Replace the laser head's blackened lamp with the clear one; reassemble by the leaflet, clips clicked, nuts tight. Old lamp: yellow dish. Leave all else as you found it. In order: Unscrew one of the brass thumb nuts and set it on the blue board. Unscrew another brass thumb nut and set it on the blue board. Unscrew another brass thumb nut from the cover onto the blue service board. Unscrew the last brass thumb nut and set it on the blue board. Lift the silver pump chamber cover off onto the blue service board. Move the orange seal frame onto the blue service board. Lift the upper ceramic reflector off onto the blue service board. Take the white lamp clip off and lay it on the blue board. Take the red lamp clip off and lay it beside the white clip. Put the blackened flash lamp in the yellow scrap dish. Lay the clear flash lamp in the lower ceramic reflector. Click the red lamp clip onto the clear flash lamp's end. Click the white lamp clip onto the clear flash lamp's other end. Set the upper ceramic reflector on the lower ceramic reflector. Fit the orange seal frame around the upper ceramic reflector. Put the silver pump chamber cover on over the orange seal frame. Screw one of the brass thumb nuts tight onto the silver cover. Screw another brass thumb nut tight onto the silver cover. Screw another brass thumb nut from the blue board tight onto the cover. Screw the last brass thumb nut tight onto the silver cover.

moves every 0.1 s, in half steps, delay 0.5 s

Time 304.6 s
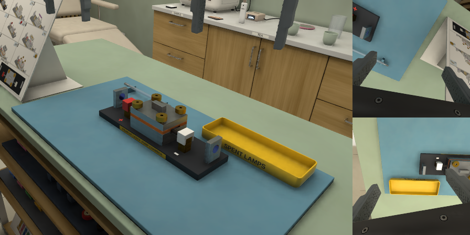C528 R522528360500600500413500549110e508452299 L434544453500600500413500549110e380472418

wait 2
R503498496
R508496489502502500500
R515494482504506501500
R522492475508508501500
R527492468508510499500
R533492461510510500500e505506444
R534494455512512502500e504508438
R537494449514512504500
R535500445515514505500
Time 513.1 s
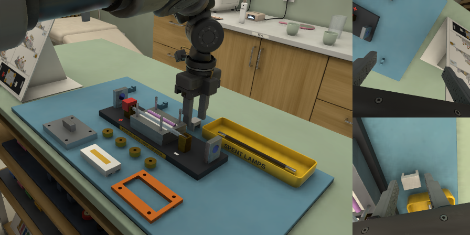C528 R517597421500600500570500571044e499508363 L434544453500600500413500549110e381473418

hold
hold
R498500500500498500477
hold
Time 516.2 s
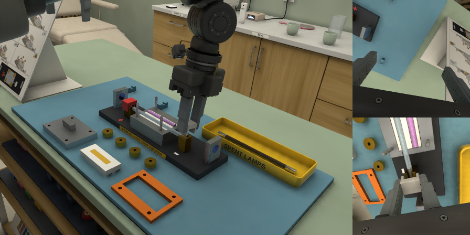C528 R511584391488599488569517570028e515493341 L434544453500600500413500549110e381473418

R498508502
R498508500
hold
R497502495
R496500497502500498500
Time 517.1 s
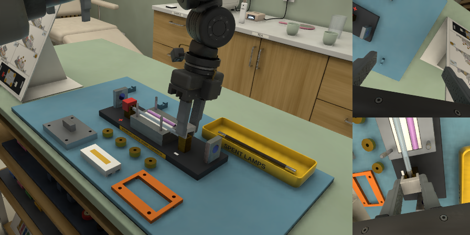C528 R510586391488599488569517570028e515494341 L434544453500600500413500549110e381473418

R498508500512500488500
R500506500509500491500
hold
hold
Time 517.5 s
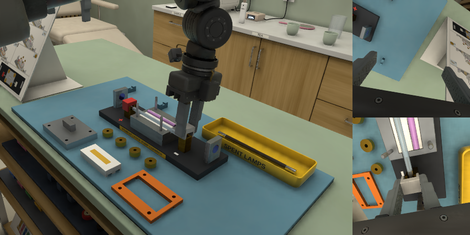C528 R510586390492599492569512571028e517494339 L435544453500600500413500549110e381473418

hold
R500506500
R500514500
R500518500
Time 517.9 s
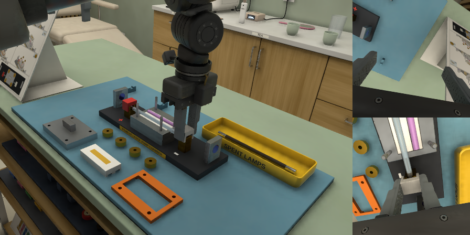C528 R510587390500600500570501572028e519494335 L435544453500600500413500549110e381473418

R500518500
R500520500
hold
R500514500
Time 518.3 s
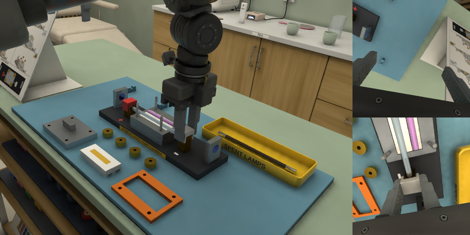C528 R510588390500600500570500572028e519494335 L434544453500600500413500549110e381473418

R500508500
R500502500
R500498500
R500496500
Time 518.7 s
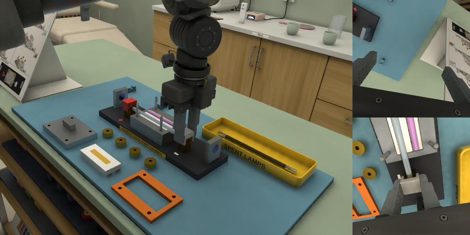C528 R510589390500600500570500572028e519495335 L434544452500600500413500549110e381473418

hold
hold
R500500500
hold
hold
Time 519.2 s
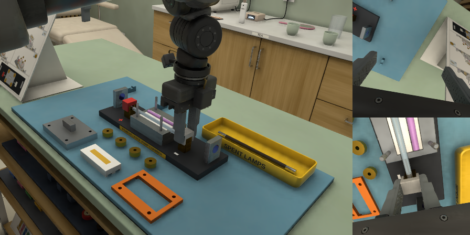C528 R510589390500600500570500572028e520495335 L435544453500600500413500549110e381473418

hold
R500498500500500500522
hold
R500496500
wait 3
R500496500
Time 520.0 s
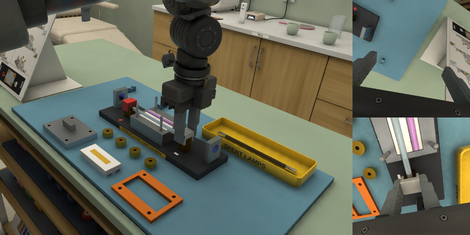C528 R510589390500600500570500572029e520495335 L434544453500600500413500549110e381473418

R500488500
R498476500
R498466500
R488458498
R461454492
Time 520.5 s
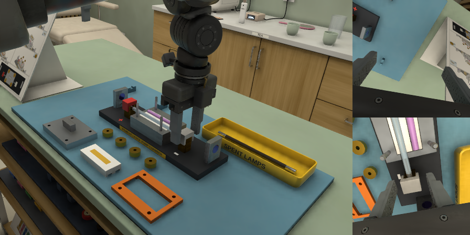C528 R510588390500600500570500572050e520495335 L434544453500600500413500549110e381473418

R432460485
R408478479
R399500476
R395518475
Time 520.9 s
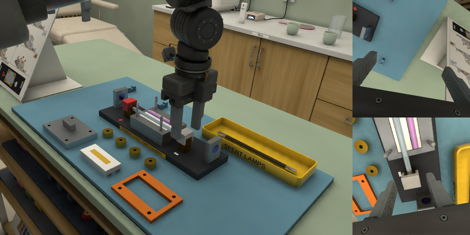C528 R510585390500600500570500572050e519493334 L435544453500600500413500549110e381473418

R394528477
R398536478e476512547
R404544478
R422554481
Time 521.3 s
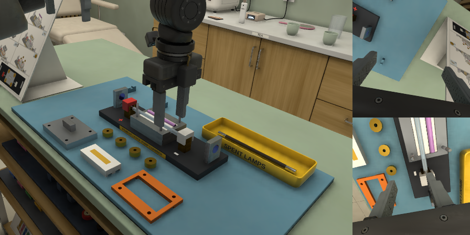C528 R497577387500600501570499572050e518488334 L434544453500600500413500549110e381473418

R443556487
R473544494
R492526499
R500512500
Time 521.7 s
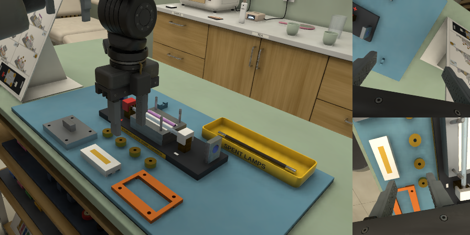C528 R479582383501600500570499572050e515490340 L435544453500600500413500549110e381473418

hold
hold
R500500500
hold
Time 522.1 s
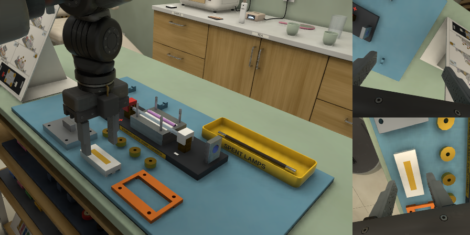C528 R467592380500600500570500572050e511496348 L434544453500600500413500549110e380473418

hold
R500512498
R500522498
R500528498
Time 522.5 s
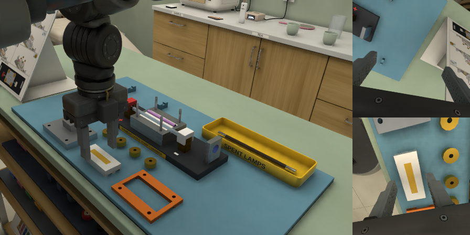C528 R467594380500600500570500572050e511497348 L434544453500600500413500549110e380473418

R502522500
R500516500
R500510500
hold
hold
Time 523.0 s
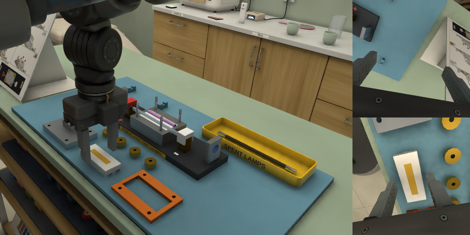C528 R467596380500600500570500572050e512499349 L434544453500600500413500549110e380473418

hold
R498500500500502500480
hold
R500500500500500500500
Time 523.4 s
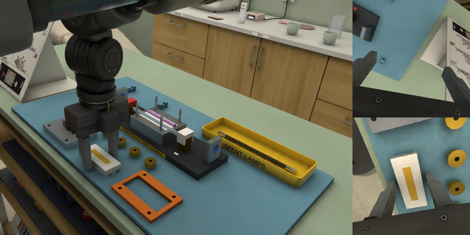C528 R468599380500600500570500572050e512502349 L435544453500600500413500549110e380473418

R500500500
hold
hold
R500500500500500500490
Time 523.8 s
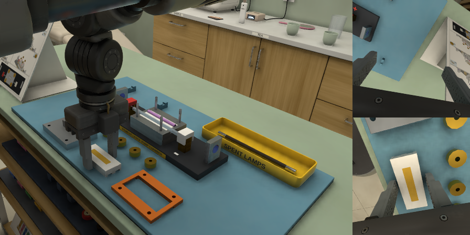C528 R467599380500600500570500571040e512502349 L435544453500600500413500549110e380473418

hold
R500498500
R500494500
R500488500
R500482500
R505470507
R516452517
R531438531
R545434546e497448483
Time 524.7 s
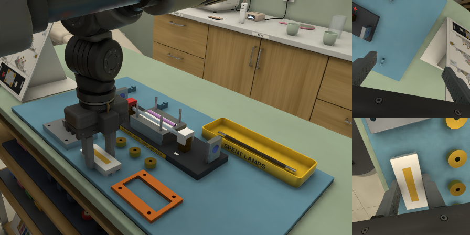C528 R468599380500600500570500571037e512502349 L435544453500600500413500549110e380473418

R558438558
R563444563
R564450565
R566458565
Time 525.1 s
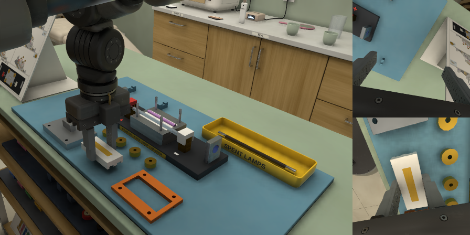C528 R469592382500600500570500571037e512496347 L434544453500600500413500549110e380473418

R566470567
R566488565
R552514553
R528542527
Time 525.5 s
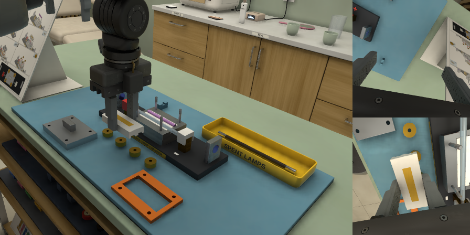C528 R479582392500600500570500571037e511490345 L434544453500600500413500549110e381473418

R509550509
R500542498
R498524498
R498512498
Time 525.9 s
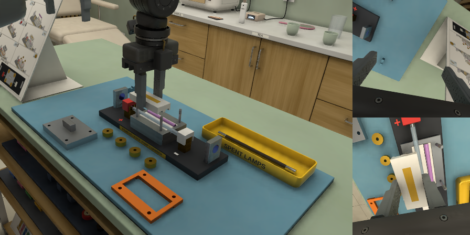C528 R492576405499600500570500571037e508487349 L434544453500600500413500549110e381473418

hold
hold
hold
hold
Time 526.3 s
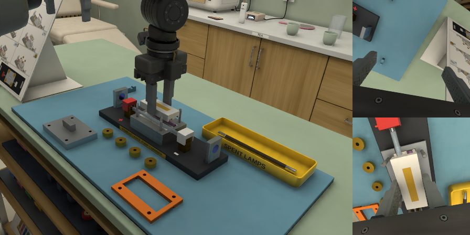C528 R495584409500600500570500571037e507493352 L435544453500600500413500549110e381473418

R498502500
R498506500
R498510500
R500510500
R500508500
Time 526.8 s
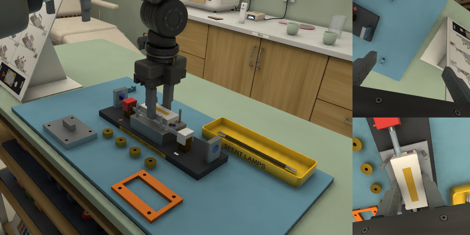C528 R495586408500600500570500571037e507494352 L435544453500600500413500549110e381473418

R500504500
R498502500
hold
hold
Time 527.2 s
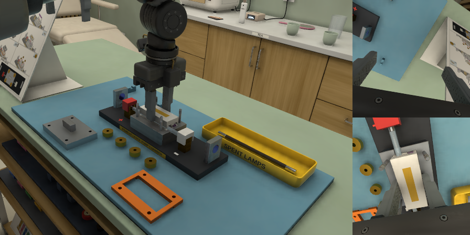C528 R495587408500600500570500571037e507495352 L434544453500600500413500549110e381473418

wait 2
R500502500500500500540
R500500500500500500540
R500500500500500500540
R500500500500500500540
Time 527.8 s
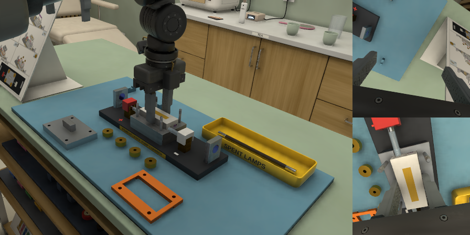C528 R495588408500600500570500571037e507496353 L434544453500600500413500549110e381473418

R500500500500500500540
hold
hold
hold
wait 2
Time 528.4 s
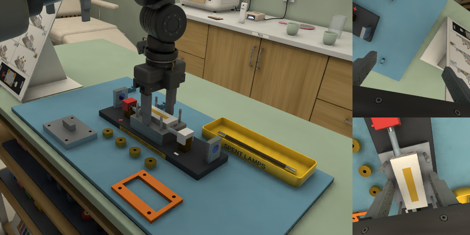C528 R495588408500600500570500571067e507496353 L434544453500600500413500549110e381473418

R500496500
R500488500
R500478500
R500468500
R498460486
R497450455
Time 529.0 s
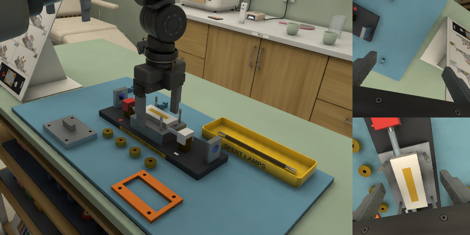C528 R495588408500600500570500571093e507496353 L434544453500600500413500549110e381473418

R496456422e537460433
R495478394
R493504377
R492524375
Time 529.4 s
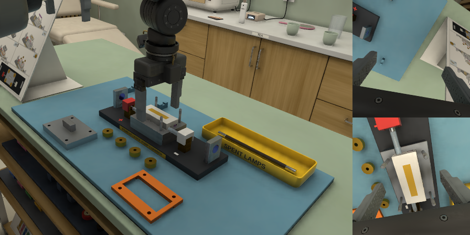C528 R495584408500600500570500571093e507494352 L434544453500600500413500549110e381473418

R493534379
R493544381
R493552390e536532429
R495562404e527538444
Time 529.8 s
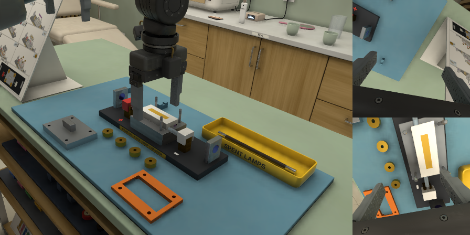C528 R494578390500600501570499571093e516487336 L434544453500600500413500549110e381473418

R495562430
R496546463
R498528488
R500512502
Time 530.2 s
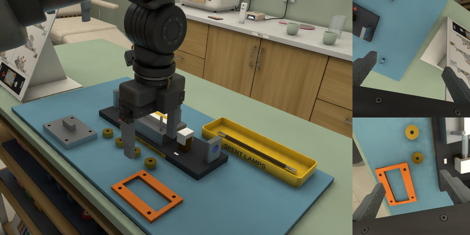C528 R493584370500600501570499571093e523491324 L434544453500600500413500549110e381473418

R500506502
hold
hold
hold
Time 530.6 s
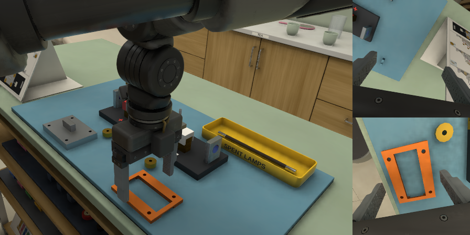C528 R493594358500600500570500571093e528498316 L435544453500600500413500549110e381473418

hold
R500506500
R500514500
R500518500
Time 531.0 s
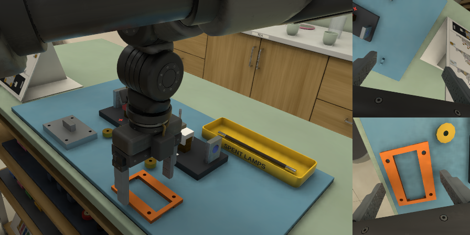C528 R493596358500600500570500571093e528500316 L435544453500600500413500549110e381473418

R500514500
R500510500
R498506500
hold
hold
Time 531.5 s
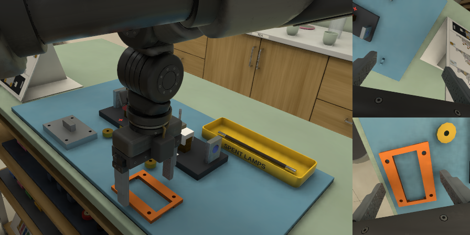C528 R493597358500600500570500571093e528500317 L434544453500600500413500549110e381473418

R500500500
hold
hold
R500500500500500500477
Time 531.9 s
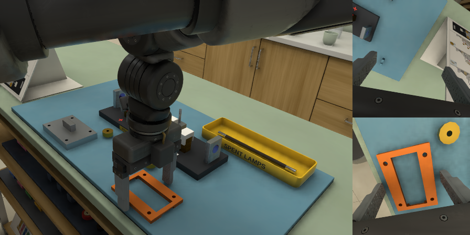C528 R493599358500600500570500571093e528502317 L435544453500600500413500549110e381473418

hold
hold
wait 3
R500500500500500500492
hold
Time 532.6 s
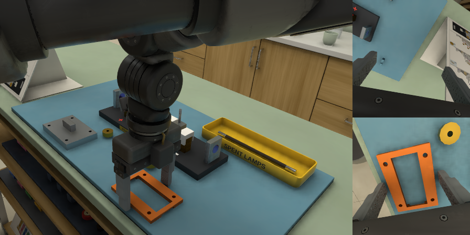C528 R493599358500600500570500571076e528502317 L434544453500600500413500549110e381473418

R500498500
R500494498
R500488498
R500482500
R499466508
R499446520
R501430543
R504428565e476444535
